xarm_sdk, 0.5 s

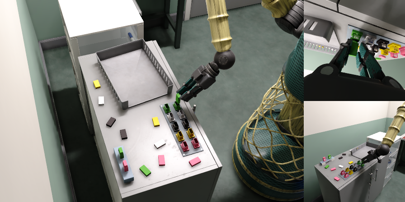R 636 -307 86, 66 -25 -71, 35 94 0, 23. Base. Camera 1398 350 1264, -41 -47 -78, -77 64 2
arm.set_servo_cartesian([635.8, -306.6, 85.7, -179.7, 44.5, 159.7])
arm.set_gripper_position(172)
base.move(0.0, 0.0, 0.0)

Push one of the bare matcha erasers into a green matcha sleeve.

arm.set_servo_cartesian([637.0, -308.3, 85.5, -179.7, 44.4, 159.7])
arm.set_gripper_position(99)
